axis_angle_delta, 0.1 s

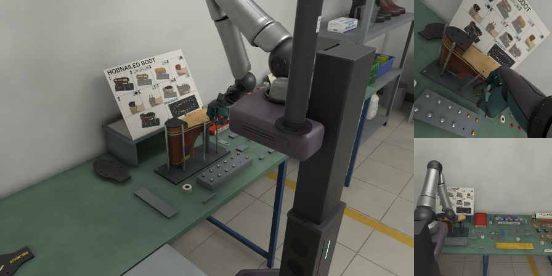R 395 -70 211, 4 0 -100, 100 0 4, 1, tips 18 34 106, 18 57 108, 6 44 66, -10 42 58, -21 41 53. Base. Camera -424 847 846, 60 -63 -49, -73 -69 0

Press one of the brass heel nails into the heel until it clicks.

position: 4.1 3.9 4.3; rotation: 0.95 -0.31 0.00 0.1; gripper: 0.0; thumb: 0.0 0.3 -0.2; index: 0.0 -0.3 -0.1; middle: 0.0 -0.1 0.1; ring: 0.0 0.0 0.2; little: 0.1 -0.1 0.1
